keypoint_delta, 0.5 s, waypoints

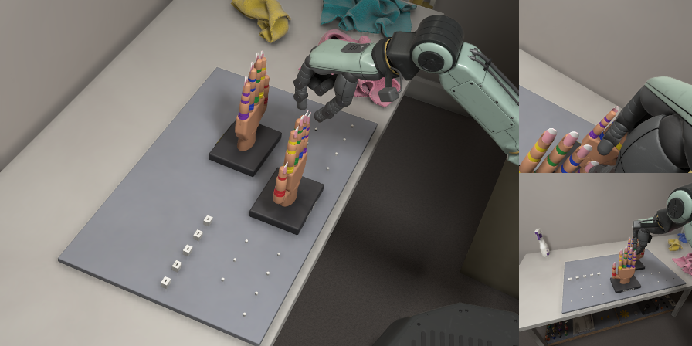R 189 933 1155, -21 97 8, -82 -22 53, 5, tips 19 39 148, 21 74 150, 8 52 89, -14 48 79. Base. Camera 1154, 7 69 72, 99 -10 0

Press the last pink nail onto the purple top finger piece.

R485445519557503476509507494t500483501i498516500m500500501r500501500 B500500500
